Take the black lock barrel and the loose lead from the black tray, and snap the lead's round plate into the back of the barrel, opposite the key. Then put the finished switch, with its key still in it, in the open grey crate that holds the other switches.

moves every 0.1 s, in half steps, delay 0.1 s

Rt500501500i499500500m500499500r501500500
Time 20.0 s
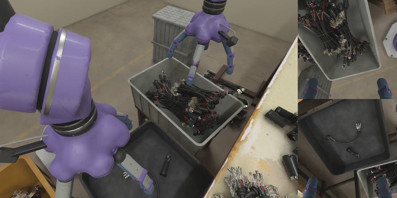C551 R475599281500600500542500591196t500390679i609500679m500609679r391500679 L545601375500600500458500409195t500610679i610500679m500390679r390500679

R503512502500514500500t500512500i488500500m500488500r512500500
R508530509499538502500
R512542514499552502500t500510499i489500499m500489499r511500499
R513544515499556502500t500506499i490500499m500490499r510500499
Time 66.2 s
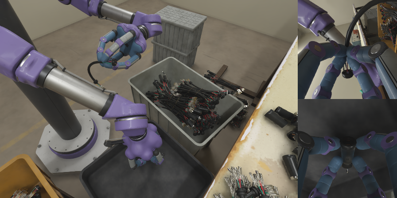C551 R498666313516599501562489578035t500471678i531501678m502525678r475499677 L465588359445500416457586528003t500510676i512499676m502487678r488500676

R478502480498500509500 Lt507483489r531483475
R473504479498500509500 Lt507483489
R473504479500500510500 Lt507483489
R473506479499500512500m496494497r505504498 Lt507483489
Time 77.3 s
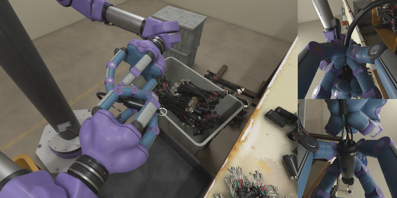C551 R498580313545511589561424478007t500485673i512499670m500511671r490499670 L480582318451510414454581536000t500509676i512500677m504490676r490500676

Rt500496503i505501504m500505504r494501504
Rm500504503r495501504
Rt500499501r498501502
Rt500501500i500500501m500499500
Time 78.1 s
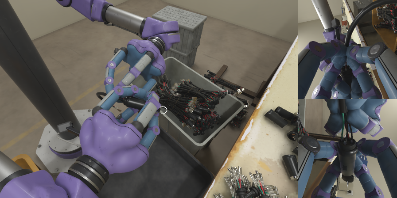C551 R498580313545511589561424478008t500485675i513500673m500512673r489500673 L480582318451510414454581536000t500509676i512500677m504490676r490500676

Ri501500501m500500501r499500501
hold
Lt500484488i473500479m496526480r524500481
Ri499500500r501500500 Lt500501497i493500493m496505494r505500494
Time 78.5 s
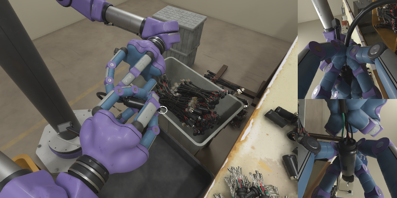C551 R498580313545511589561424478009t500484675i514500674m501513674r488500674 L480582318451510414454581536000t500509676i512500677m504490676r490500676

Rt500501500 Lt500516502i511500501m496486502r487500502
Lt500518503i515500502m496483503r483500503
Rt500503499i497500498m499497498r503501498 Lt500519504r483499505
Rt500501500i499500500m499499500r501501500 Lt500507501i508500502r491500502
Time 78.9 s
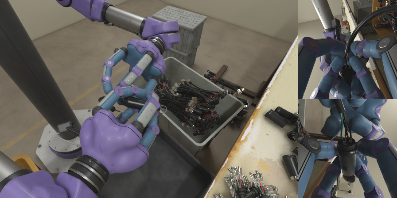C551 R498580313545511589561424478009t500485675i513500674m500513674r488500674 L480582318451510414454581536032t500527679i525500678m500476678r475500678

Rm500498500 Lt500501500m500496501r497500501
Rr501500500 Lm500497501
Rt500501500i499500500 Lm500497501
Rt500502500 Lt500499500
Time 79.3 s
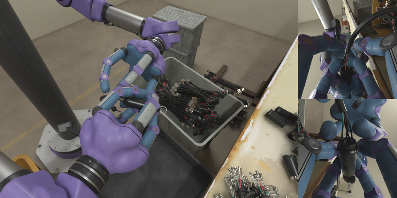C551 R498580313544511589561424478008t500485676i513500674m500513675r488500674 L480582318451510414454581536036t500528679i527500678m501473678r472500679

Rm500498499 Lm499497501
Ri498500499r503500499
Rt500502499m500497499 Lm499498501
L500498497498500496500
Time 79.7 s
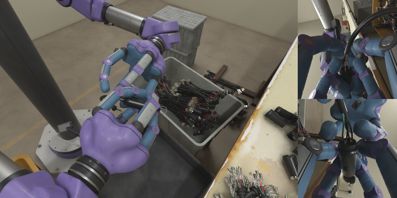C551 R498580313544511589561424478008t500486676i512500674m500512675r489500674 L480582318451510414454581536036t500528679i527500678m500472679r472500679

L497498495497500495500
L495500493495502493500
L495502493496502492500m499500500
L498500496
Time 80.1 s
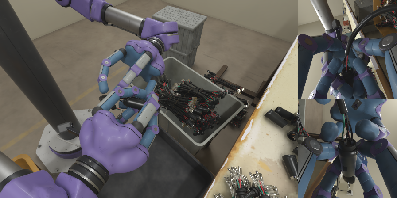C551 R498580313544511589561424478007t500486676i512500674m500512675r489499674 L479582317451510414459585533037t500528679i527500678m500471679r472500679

hold
L500500500500500500500m499500500
hold
Lt500497500i497500500m499504500r504500500
Lt500495500i496500500m500506500r505500500
Lt500495500i496500500r505500500
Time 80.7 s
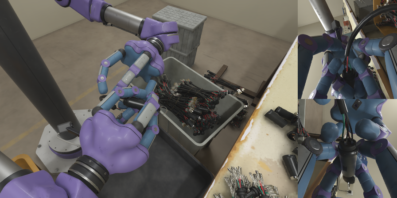C551 R498580313544511589561424478007t500486676i512500674m500512675r489499674 L479582317451510414459585533034t500526679i526500679m500473679r474500679

Lt500495500i495500500m500506499r505500500
Lt500495500i496500500m500506499r505500500
Lt500495500i495500500m500506500r506500500
Lt500495500i495500500m500505500r506500500
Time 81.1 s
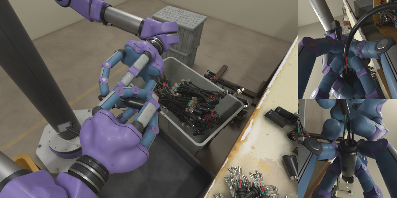C551 R498580313545511589561424478007t500486676i512499674m500512675r489499674 L479582317451510414459585533021t500520679i521500679m500479679r479500679

Lt500501500i495500500m500499500r506500500
Li499500500r506500499
Lr504500499
Lt500494498i495500497m500508497r504499497
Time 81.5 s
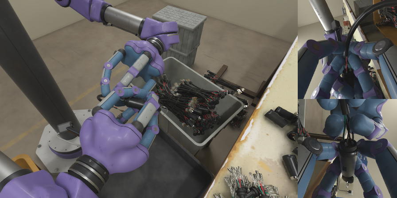C551 R498580313545511589561424478007t500486676i512499674m500512675r489499674 L479582317451510414459585533021t500520679i519500680m500479679r485501680

Lt500490496i490500495m500513495r506499496
Lr506499496
Rt500502499 Lt500494497i490501495r506499497
Li491502495
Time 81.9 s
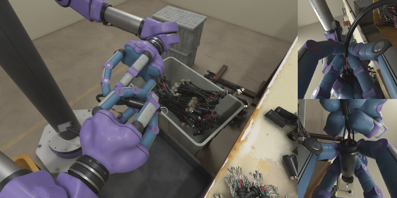C551 R498580313545511589561424478007t500486676i512499674m500512675r489499674 L479582317451510414459585533013t500516678i517498678m502483679r488501677

Lm498508496r505498498
Li491503496
Li490503495m498509495r505497497
Lt500490495i484504491m498515491r512497493
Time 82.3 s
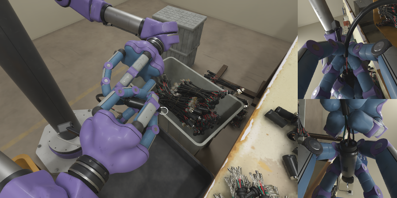C551 R498580313545511589561424478007t500486676i512500674m500512675r489499674 L479582317451510414459585533013t500516678i517498678m502484679r488501678

Lt500487493i480504488m498519488r515497490
Li480504488
hold
Lt501488493m497518489r513496492
